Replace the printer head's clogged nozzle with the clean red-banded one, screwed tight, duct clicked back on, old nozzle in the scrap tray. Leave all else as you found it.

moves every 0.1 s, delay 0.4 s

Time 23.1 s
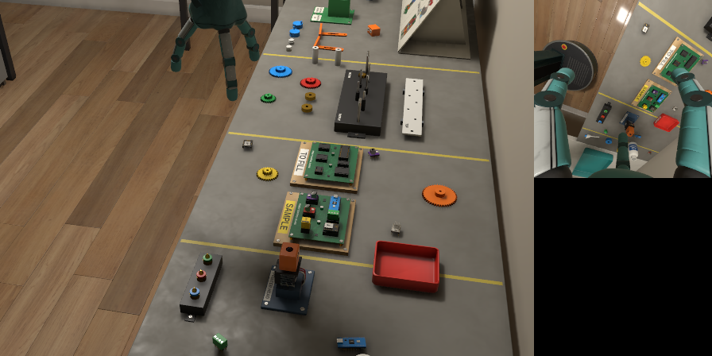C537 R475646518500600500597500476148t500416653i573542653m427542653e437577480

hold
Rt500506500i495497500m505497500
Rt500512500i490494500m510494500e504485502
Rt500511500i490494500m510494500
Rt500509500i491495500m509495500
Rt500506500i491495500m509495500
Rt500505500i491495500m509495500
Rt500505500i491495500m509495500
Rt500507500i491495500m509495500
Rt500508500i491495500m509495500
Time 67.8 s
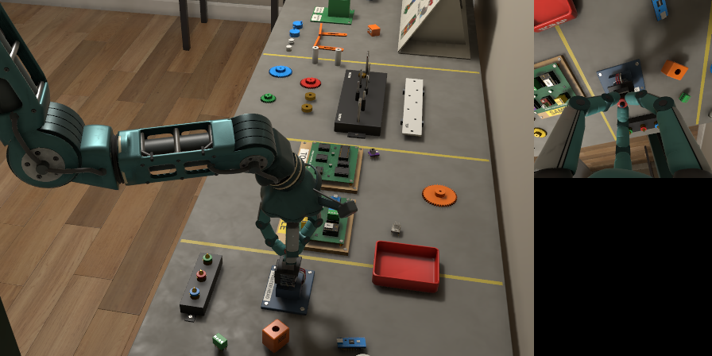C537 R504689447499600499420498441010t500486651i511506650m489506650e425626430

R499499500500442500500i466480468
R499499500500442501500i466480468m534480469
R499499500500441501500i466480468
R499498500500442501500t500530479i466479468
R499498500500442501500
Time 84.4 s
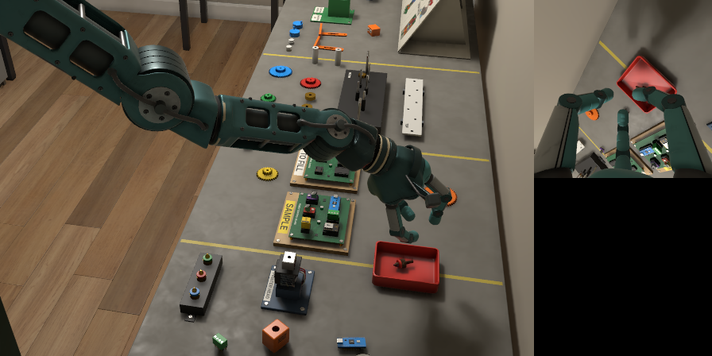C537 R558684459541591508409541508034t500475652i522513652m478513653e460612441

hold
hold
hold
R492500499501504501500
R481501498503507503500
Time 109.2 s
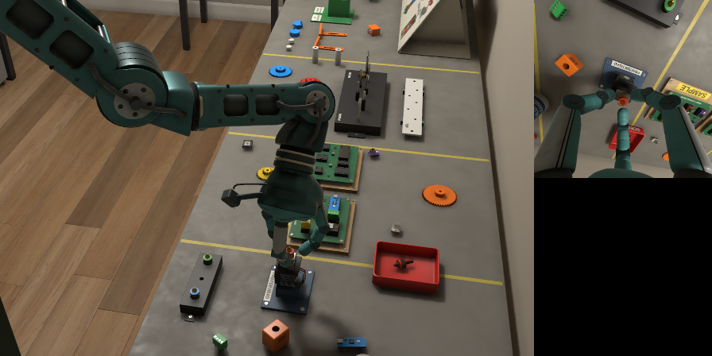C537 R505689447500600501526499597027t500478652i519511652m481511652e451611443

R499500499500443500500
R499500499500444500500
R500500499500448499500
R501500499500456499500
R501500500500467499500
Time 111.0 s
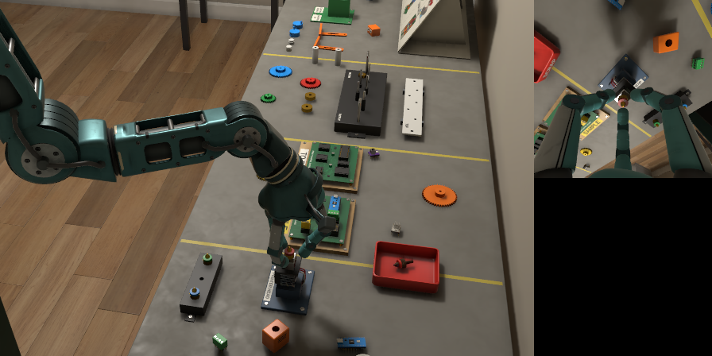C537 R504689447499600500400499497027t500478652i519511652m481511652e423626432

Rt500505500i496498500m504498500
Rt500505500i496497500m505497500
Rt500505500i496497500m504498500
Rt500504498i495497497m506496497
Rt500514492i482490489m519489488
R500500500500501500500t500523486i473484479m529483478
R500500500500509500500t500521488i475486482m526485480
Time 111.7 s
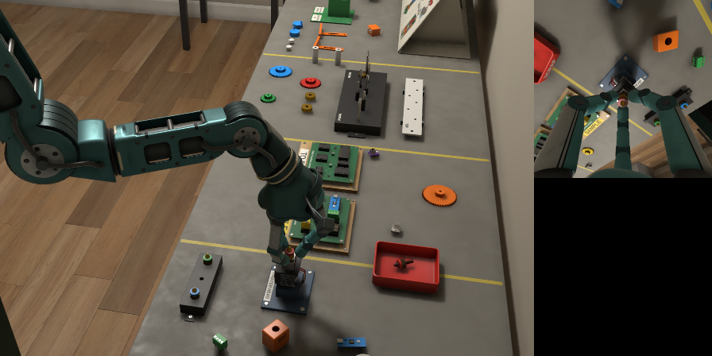C537 R504689447499600500400499499017t500484653i515509653m486508653e423626432

R500499500500519500500t500521487i475485481m527484479
R500499500499531501500
R500499500499542501500
R500499500500550500500
R499499500500555500500
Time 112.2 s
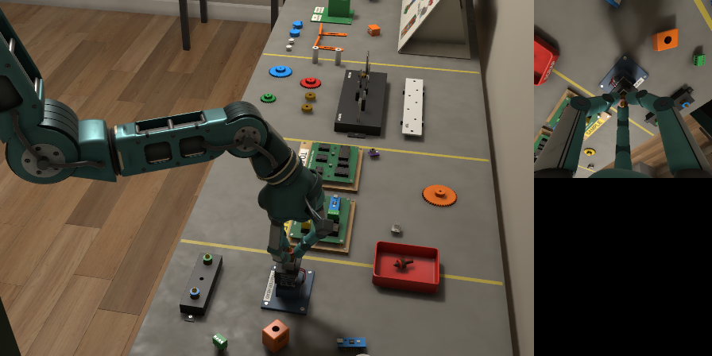C537 R504689447499600501400499504010t500487651i511507651m489506652e423626432

R500499500500558500500
R500499500500559500500t500521487i474485480m528484478
R500499500499558500500
R500499500499558500500
R500499500500559500500
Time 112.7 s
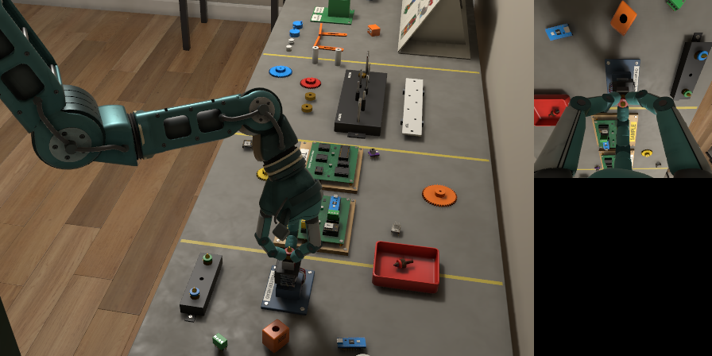C537 R504689447499600501432498574009t500487651i511506651m489506652e431623438

R500499500501558501500
R500499500500558501500
R500499500500558500500
R500499500500558500500
R500499500500558500500
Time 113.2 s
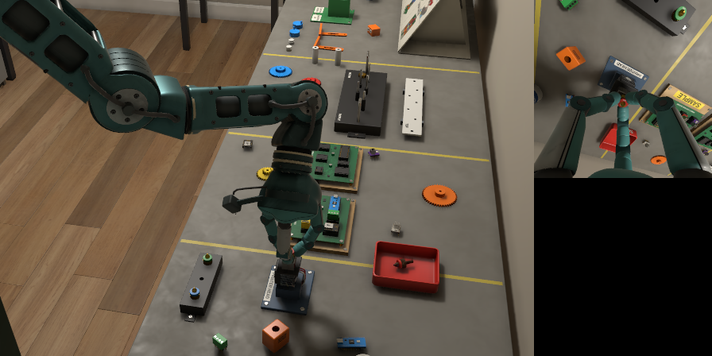C537 R504689447501600501534499594009t500487651i511506651m489506652e450612443

R500499500500559500500
R500499500501558500500
R500499500501558500500
R500499500500558500500
R500499500500558500500
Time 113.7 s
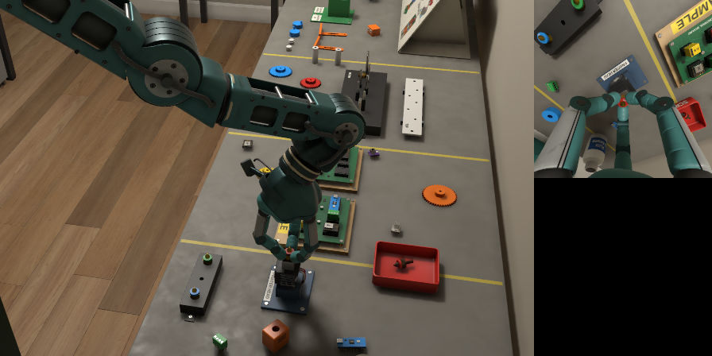C537 R504689447501600500599499514009t500487651i511506651m489506652e463601439

R500499500501558499500
R500499500500558499500
R500499500500558500500
R500499500500558500500
R500499500500558499500
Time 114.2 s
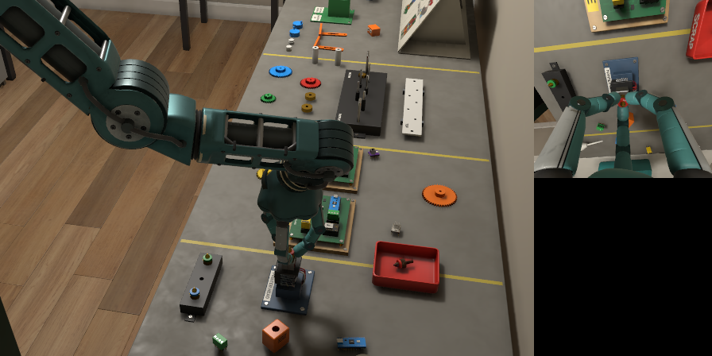C537 R504689447500600499559499419009t500487651i511506651m489506652e452613430

R500499500500557499500
R500499500500555499500
R500499500500548499500
R500498500500538499500m528483477
R500498500500522499500
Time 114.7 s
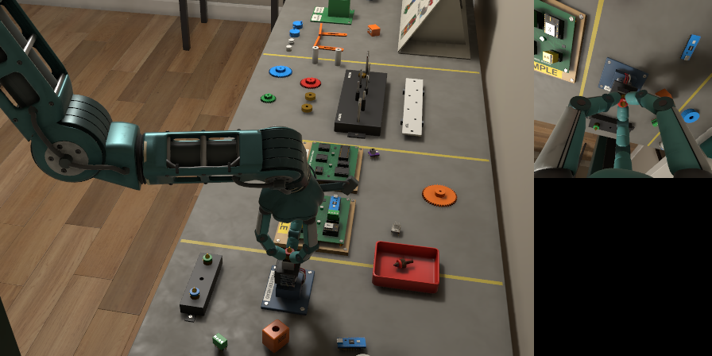C537 R504690447499600499457498410009t500487651i511506651m489506652e432623429

R500498500500508500500
hold
R500498500500500500500
Rt500518490i479487485m523486483
R500498500500499500500t500507497i491495496m509494495
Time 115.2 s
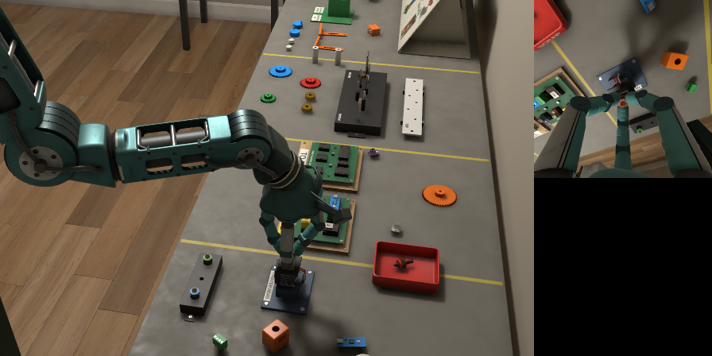C537 R504690447499600500406499465009t500487651i511506651m489506652e423626431

R500498500500498500500t500499500i501500500m499500500
R500499500500497500500t500499500
R500499500500495500500t500498499i501501499m499501499
R500500500500487500500t500498499i501501499m499501499
R499500500500478500500t500495500i504502500m496503500
R499501499500466501500i505503500m494503500
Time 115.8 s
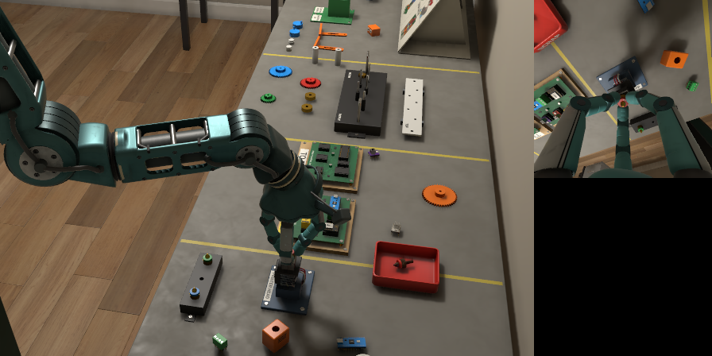C537 R504689447499600500406499465012t500486652i512507652m488507652e423626431

R500501499500456501500t500496501i504502501
R501500499500449500500
R501500500500445500500t500498501
R501500500501443500500m500500501
R500500500501442500500
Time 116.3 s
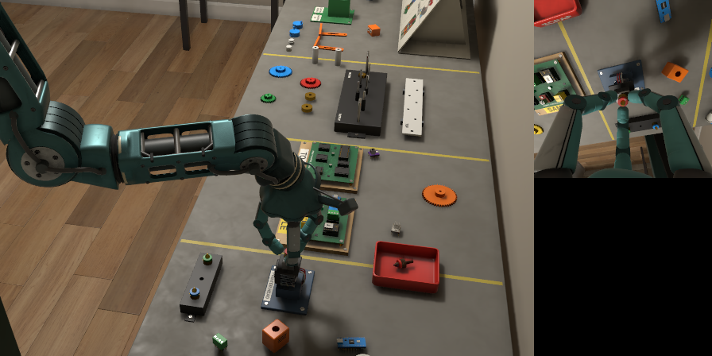C537 R504689447499600499423499436022t500481651i516509651m484510652e426625430

R500499500500442500500
R500499500500443500500
R500500500500443501500
R500500500500443501500
R501499501500443500500i501500500
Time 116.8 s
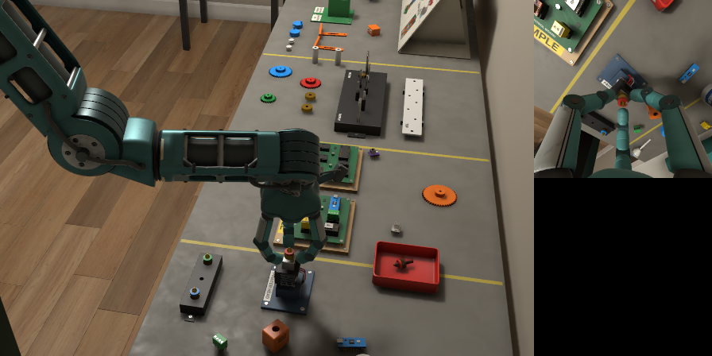C537 R504689447500600499513499401027t500478653i518511652m481511653e442619428

R500499501500443500500
R499499501500443500500
R500499501500443500500
R500500501499443500500
R500500500499443500500
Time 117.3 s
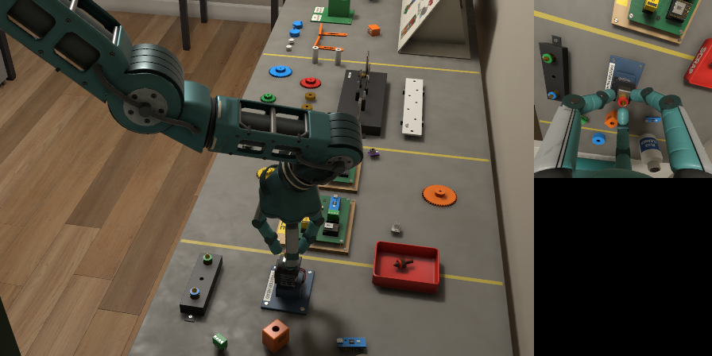C537 R505689447501600500593499463027t500478653i519511652m481511653e460606434

R499500500500443500500
R499500500500443500500
R499500500500443500500
R499500500500443499500
R499500500500443499500
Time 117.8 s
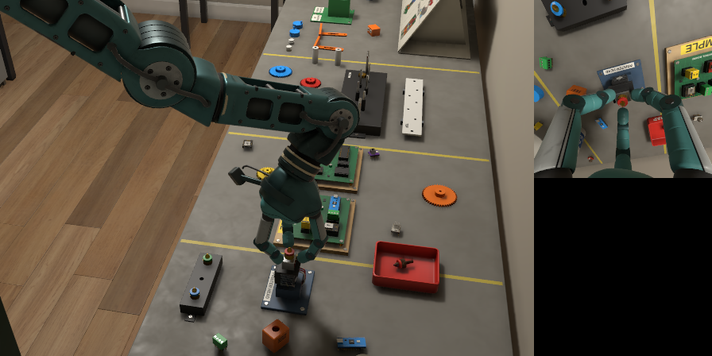C537 R505689447501600501577499563028t500478653i519511652m481511653e459605442

R499501499499442500500
R499500500499443500500
R499500500500443500500
R500500499501444500500
R500501499501446499500
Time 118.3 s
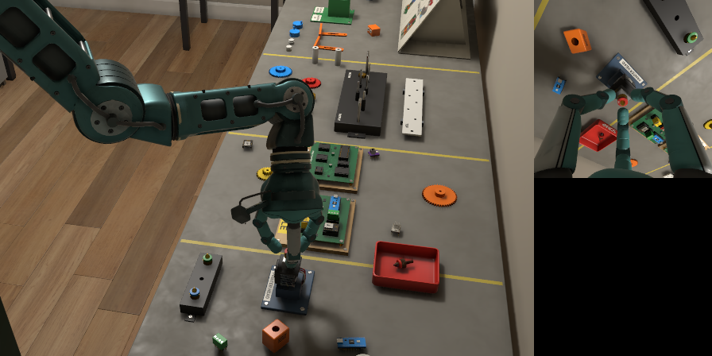C537 R504689447500600502482498598028t500478653i519511652m481511653e441618442

R500500499500453499500
R500500499500462499500
R501500500500477499500
R501500500500491499500
R500500500500498500500
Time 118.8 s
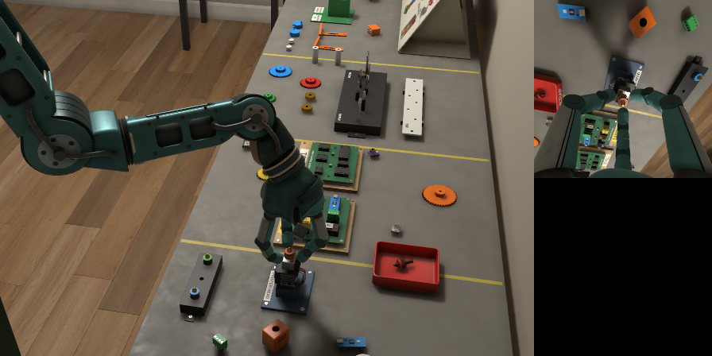C537 R504689447498600501406498533028t500478653i519511652m481511653e426625434

hold
Rt500502500i499499500m502499500
R499501499500501501500t500505500i496498500m505497500
R499501499500502501500t500505500
Rt500505500i496498500m505497500
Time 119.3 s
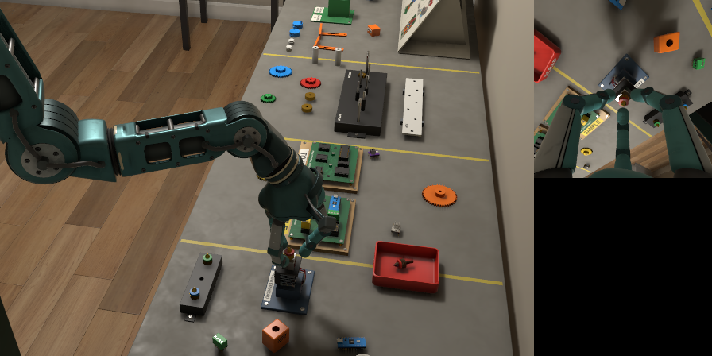C537 R505689447500600500400500497028t500478653i519511652m481511653e423626432

Rt500505500i496498500m504497500
Ri496498500m501499500
Rt500503498i497498498m505497497
Rt500506496i494497496m509495495
R499500500500501500500t500508496i492496496m511494495
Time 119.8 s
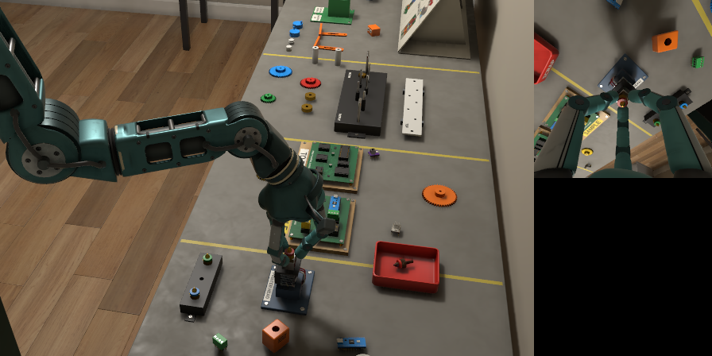C537 R504689447499600500400499498017t500484653i515509652m486508653e423626432

R499500500500508500500t500509496i492495496m511494495
R499500500500517500500t500510496i491495496m511493494
R499500500500529500500i490494495m512493494
R499500500500539500500t500511495m513492493
R499500500499548501500t500512494i489493494m514492492
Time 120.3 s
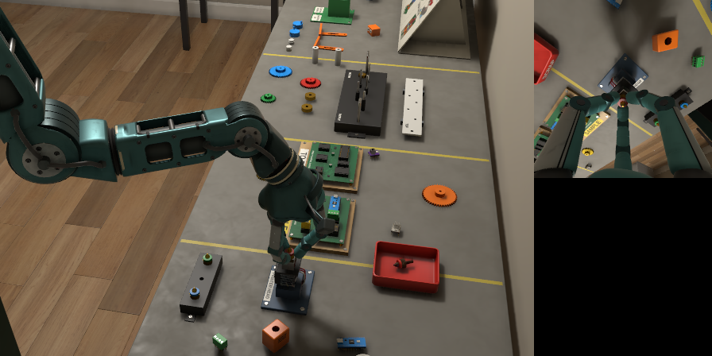C537 R504689447499600500400499500012t500486652i512507651m488507652e423626432

R499500500499555501500t500513494i488493493m515491491
R500500500499558500500t500514493i487492492m516490490
R500500500500558500500t500515493i486491492m517490490
R500500500500558500500t500515492i485491491m518489489
R500500500500558501500t500516492i484490490m519488488
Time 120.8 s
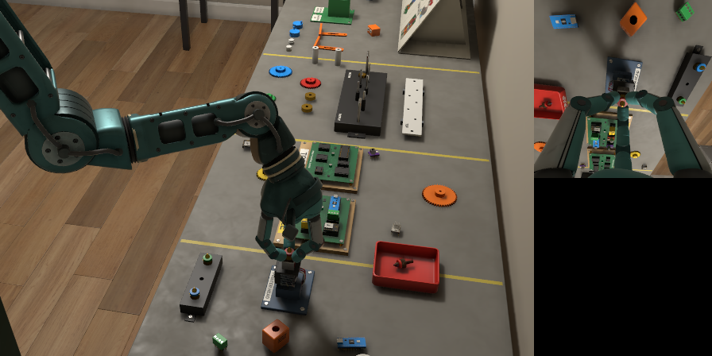C537 R504689447498600501422498563011t500486652i511507651m488507652e428624436

R500500500499558501500t500517491i483490489m520488487
R500500500499558501500i483489489m520488487
R499500499500558500500i484490489m519488487
R499499499500559500500t500516492i484490490m519488488
R499500500500558501500t500515493i486491491m517489489
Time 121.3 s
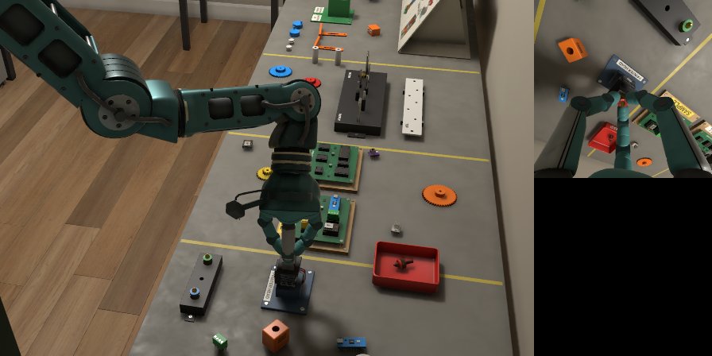C537 R504689447500600502519498598010t500486652i511507651m488507652e445615443

R500500499500558501500t500512494i489492493m514491491
R499500499500559500500t500513494i488492493m516490491
R499500499500559500500t500514493i487491492m516489490
R499500499500558500500t500515492i486490491m516489490
R499500499500558500500t500514493i486491492m516489490
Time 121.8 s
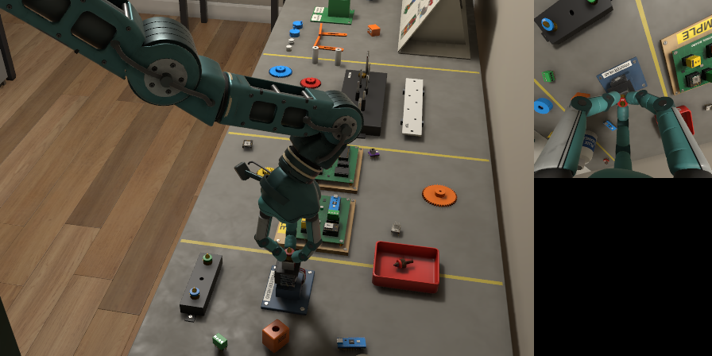C537 R504689447501600500596499529011t500486653i511507651m488507652e463602441

R499500499500558499500t500513493i487491492m515490491
R499500499500558499500i488491492m515490491
R499500499500558499500i488491492m514490491
R499500499500558499500t500513494i488491493m514490492
R499500500500559499500i488491492m514490491
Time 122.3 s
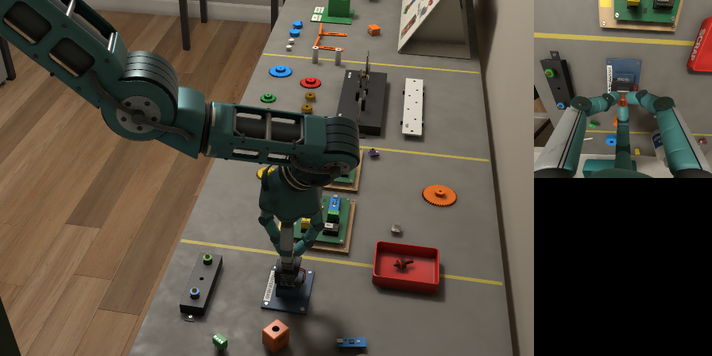C537 R504689447499600499571499429011t500486652i512507652m488507652e456609432

R499500500499559499500t500513493i488491492m514490491
R499500499499557499500i488491493m514490492
R499500499499556498500t500513494i489491493m513491492
R499500499499549498500t500513493i488491492m514490491
R499500499499541498500t500514493i487490492m514490491
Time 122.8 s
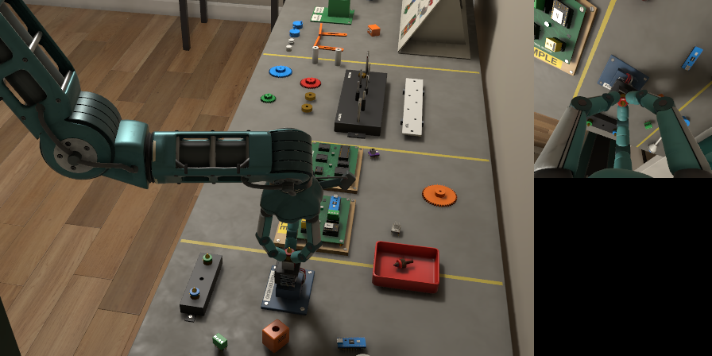C537 R504689447498600499471499404011t500486653i512507652m489507652e437621428

R500499500499526499500i488490492m514490491
R500499500i487490492m515490491
R500499500499502499500i488490492m515490491
Ri488490492m515490491
Rt500513494i489491493m513490492
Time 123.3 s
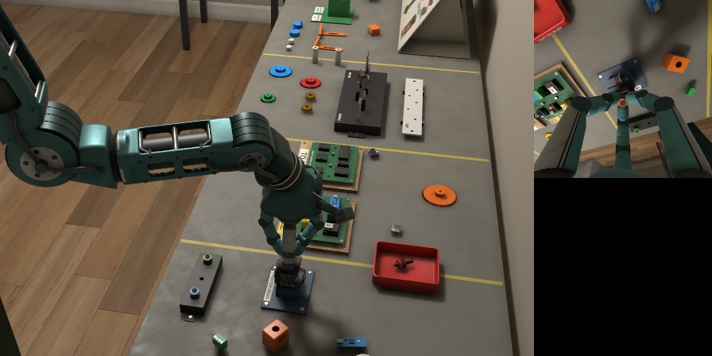C537 R504689447498600501408499462011t500486652i512507652m489507653e424626430

Rt500506497i495496497m506496496
R500500500499499500500t500499500i501500500m499500500
R500500500499497500500
R499499500500496500500t500498500i501501500m499501500
R500499500500490500500t500498500i502501500m498501500
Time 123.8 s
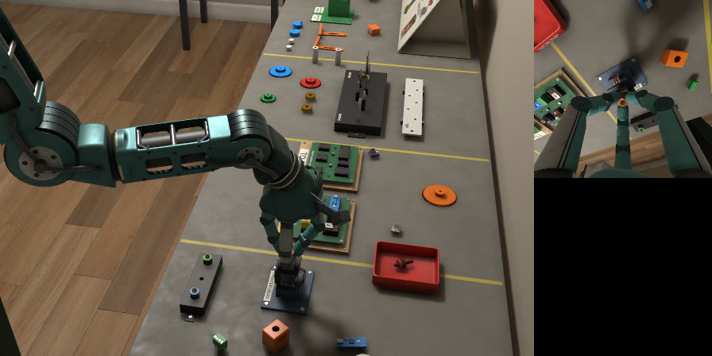C537 R504689447498600501406499466011t500486653i512507652m488507653e423626431

R500500499500482500500t500496500i503502500m497502500
R500500499500471499500t500495500i506503500m494503500
R500500500500462499500i504503500
R501500500501454500500
R501500499501450500500
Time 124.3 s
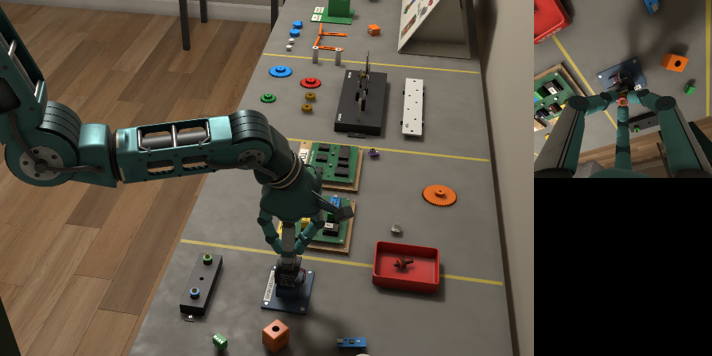C537 R504689447498600500411498455017t500483653i514508652m486508653e424626431

R501500499501448500500
R501500500500448500500
R501499500500448500500
R500499500501448500500
R500500500501454501500
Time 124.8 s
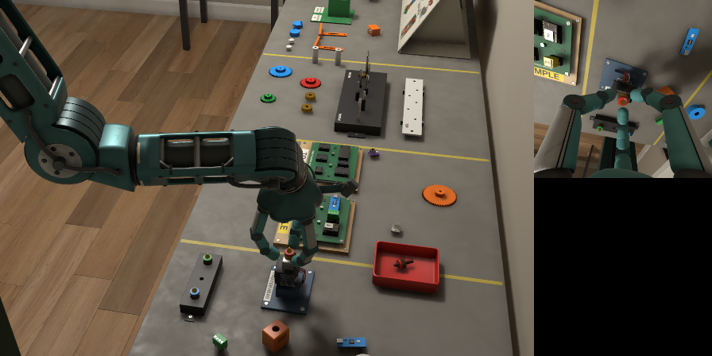C537 R504689447500600500469500405027t500478653i519511652m481511653e432623429

R500500500500464501500
R500499501500477500500
hold
hold
R500500499
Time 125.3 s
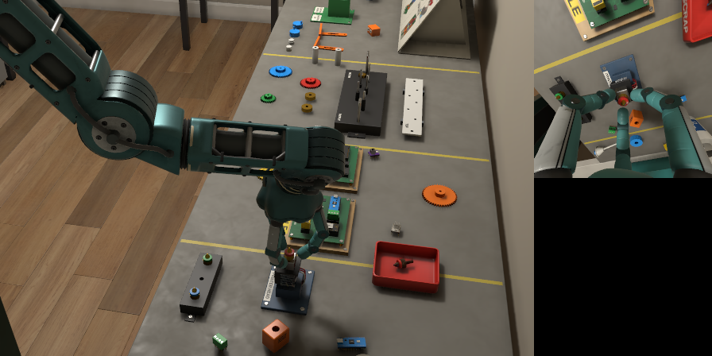C537 R504689447499600500555501417028t500478653i519511652m481511653e450614429

hold
Rt500505499i497499500m504498499
R501500500500501500500t500506499i493496500m505497499
Rt500506500i492495501m505497500
R500500500500501500500t500505500i496498500m504498500
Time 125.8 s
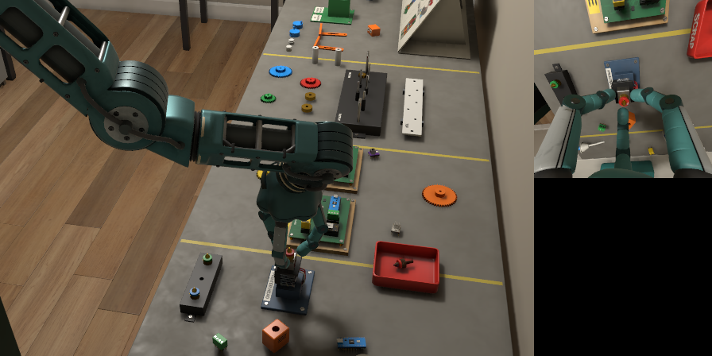C537 R504689447500600500566501425028t500478653i519511652m481511653e453611430

Rt500504500i496498500m504498500
Rt500502499i496497498m503498499
R500500499t500512493i482490489m515491490
Rt500520488i473484480m524486482
R500500500499503500500t500520488i473484480m524486482
